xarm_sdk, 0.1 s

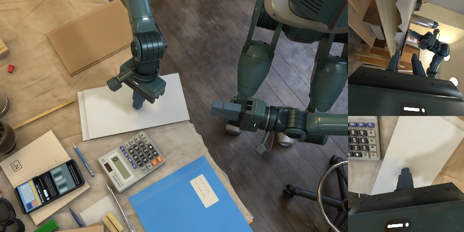R 413 -435 22, 22 -14 -96, -43 -90 4, 0. L 372 -233 11, 3 -100 0, 2 0 100, 32. Camera 820 -229 911, -40 -11 -91, -24 97 -1
right.set_servo_cartesian([412.5, -435.1, 22.1, 177.8, -15.3, -24.7])
right.set_gripper_position(0)
left.set_servo_cartesian([372.3, -232.6, 10.6, 89.8, 0.9, 1.6])
left.set_gripper_position(246)

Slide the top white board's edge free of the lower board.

right.set_servo_cartesian([405.3, -422.5, 20.1, 177.8, -15.0, -24.7])
left.set_servo_cartesian([372.5, -232.9, 10.5, 89.8, 0.9, 1.6])
